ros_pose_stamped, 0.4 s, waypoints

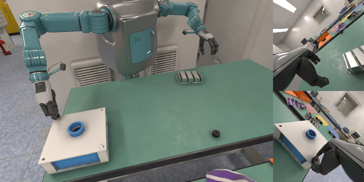R 253 -618 109, 0 0 -100, 89 -45 0, 16, tips 15 25 123, 16 68 125, 7 44 70. L 461 239 132, 32 -11 -94, -88 33 -34, 61, tips 15 -9 125, 21 -85 125, 4 -85 125. Base. Camera 819 -666 503, -62 53 -57, 69 72 -8
right_pose: {position: {x: 0.2528, y: -0.6180, z: 0.1087}, orientation: {x: 0.853, y: 0.523, z: -0.002, w: 0.001}}
right_gripper: {position: 0.0158}
right_thumb: {thumb_x: 0.0147, thumb_y: 0.0251, thumb_z: 0.1234}
right_index: {index_x: 0.0157, index_y: 0.0683, index_z: 0.1255}
right_middle: {middle_x: 0.0065, middle_y: 0.0436, middle_z: 0.0695}
left_pose: {position: {x: 0.4609, y: 0.2388, z: 0.1316}, orientation: {x: -0.562, y: 0.810, z: -0.139, w: 0.099}}
left_gripper: {position: 0.0609}
left_thumb: {thumb_x: 0.0154, thumb_y: -0.0091, thumb_z: 0.1245}
left_index: {index_x: 0.0212, index_y: -0.0849, index_z: 0.1252}
left_middle: {middle_x: 0.0043, middle_y: -0.0851, middle_z: 0.1251}
base: {forward: 0.0000, left: 0.0000, turn_left: 0.000}

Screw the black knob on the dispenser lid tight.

right_pose: {position: {x: 0.2529, y: -0.6181, z: 0.1088}, orientation: {x: 0.852, y: 0.523, z: -0.002, w: 0.001}}
right_gripper: {position: 0.0067}
right_thumb: {thumb_x: -0.0032, thumb_y: 0.0322, thumb_z: 0.1236}
right_index: {index_x: 0.0332, index_y: 0.0616, index_z: 0.1257}
right_middle: {middle_x: 0.0065, middle_y: 0.0436, middle_z: 0.0723}
left_gripper: {position: 0.0611}
left_thumb: {thumb_x: 0.0155, thumb_y: -0.0089, thumb_z: 0.1245}
left_index: {index_x: 0.0212, index_y: -0.0853, index_z: 0.1250}
left_middle: {middle_x: 0.0044, middle_y: -0.0851, middle_z: 0.1251}
base: {forward: 0.0000, left: 0.0001, turn_left: 0.000}
